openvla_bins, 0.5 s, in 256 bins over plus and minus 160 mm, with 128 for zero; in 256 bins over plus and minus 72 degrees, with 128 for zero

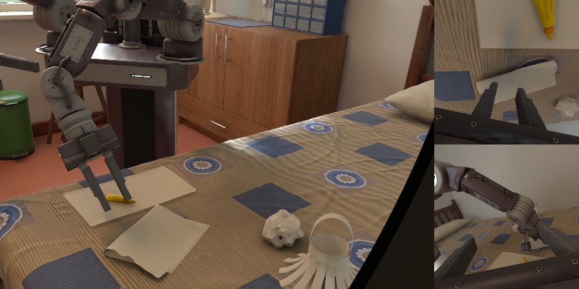R -445 -154 914, 96 21 -20, -28 47 -84, 110. L -205 113 836, 46 89 -2, 82 -41 40, 34. Camera 1112, 4 -92 -39

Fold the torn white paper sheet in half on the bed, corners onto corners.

128 128 128 128 128 128 255 137 126 127 124 68 134 85
